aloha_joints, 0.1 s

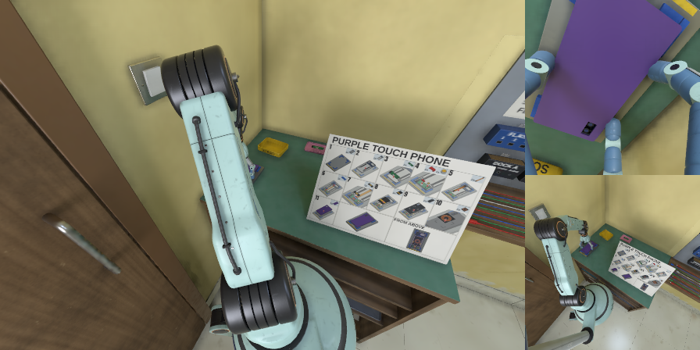R joints 89 32 100 15 49 -66, -6 -512 32, 0 0 -100, 84 -54 -1, 87, tips 0 -65 147, 39 22 148, -39 23 148. Torso joints 143. Base. Head -97 43. Camera -26 128 599, -9 -73 -68, -99 13 0
[1.546, 0.552, 1.742, 0.261, 0.862, -1.146, 0.61, 0.000, -0.065, 0.147, 0.039, 0.022, 0.148, -0.039, 0.023, 0.148, 0.143, 0.000, 0.000, 0.000, -1.698, 0.748]

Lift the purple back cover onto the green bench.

[1.549, 0.545, 1.742, 0.259, 0.868, -1.147, 0.51, 0.000, -0.060, 0.147, 0.038, 0.020, 0.148, -0.038, 0.022, 0.147, 0.143, 0.000, 0.000, 0.000, -1.697, 0.748]
